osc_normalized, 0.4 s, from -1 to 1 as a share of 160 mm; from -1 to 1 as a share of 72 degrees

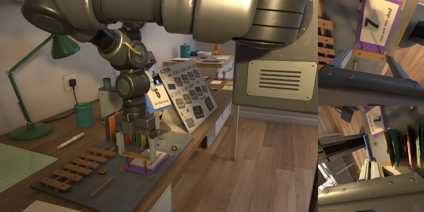R 478 -58 222, -51 11 -85, 86 -3 -52, 5. L 409 148 72, 0 0 -100, -100 -6 0, 99. Base. Camera 9 701 422, 48 -83 -29, -87 -49 -2

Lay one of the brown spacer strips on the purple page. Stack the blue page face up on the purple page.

[0.000, 0.000, 0.000, 0.000, 0.000, 0.000, 1.00, 0.001, 0.002, -0.064, 0.000, 0.000, 0.000, -0.60, 0.000, 0.000, 0.000]
